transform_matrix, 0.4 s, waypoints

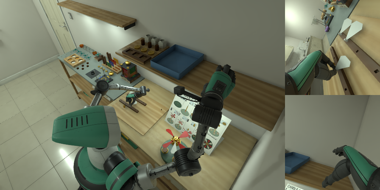R 466 -302 711, 63 44 -64, 73 -5 68, 96, tips 15 -12 123, 21 106 124, 4 106 125, -13 107 122, -28 104 102. L 483 368 53, -41 0 -91, 11 -99 -5, 0, tips 15 -38 124, 17 -53 126, 7 -44 67, -10 -41 60, -22 -41 54. Base. Camera -23 -514 1133, 43 58 -70, 75 -66 -9
right matrix: -0.274 0.728 0.628 0.466 0.895 -0.045 0.443 -0.302 0.351 0.684 -0.640 0.711; gripper: 0.096; thumb: 0.015 -0.012 0.123; index: 0.021 0.106 0.124; middle: 0.004 0.106 0.125; ring: -0.013 0.107 0.122; little: -0.028 0.104 0.102
left matrix: 0.905 0.110 -0.412 0.483 0.123 -0.992 0.004 0.368 -0.408 -0.055 -0.911 0.053; gripper: 0.000; thumb: 0.015 -0.038 0.124; index: 0.017 -0.053 0.126; middle: 0.007 -0.044 0.067; ring: -0.010 -0.041 0.060; little: -0.022 -0.041 0.054
base: 0.000 0.000 0.000

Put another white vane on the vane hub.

right matrix: -0.274 0.728 0.628 0.465 0.895 -0.045 0.443 -0.303 0.351 0.684 -0.639 0.711
left matrix: 0.911 -0.137 -0.390 0.482 -0.104 -0.989 0.106 0.359 -0.400 -0.056 -0.915 0.081; thumb: 0.016 -0.043 0.123; index: 0.018 -0.047 0.124; little: -0.021 -0.041 0.054
